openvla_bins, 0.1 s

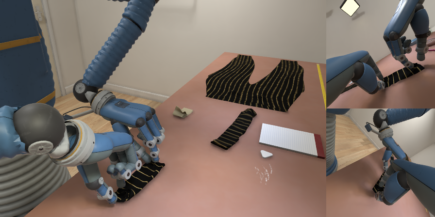R -126 211 630, 20 88 42, 32 -47 82, 11, tips 26 49 198, 28 101 200, 11 70 120, -18 65 106. L -41 153 762, 45 87 19, -78 27 56, 0, tips 26 -58 198, 30 -92 200, 10 -70 120, -18 -64 106. Camera 521, 0 -89 -46

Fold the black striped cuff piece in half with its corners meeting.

128 129 129 128 128 128 19 128 128 128 128 128 128 128 128 128 128 128 128 128 128 128 128 128 128 15 128 128 128 128 128 128 128 128 128 128 128 128
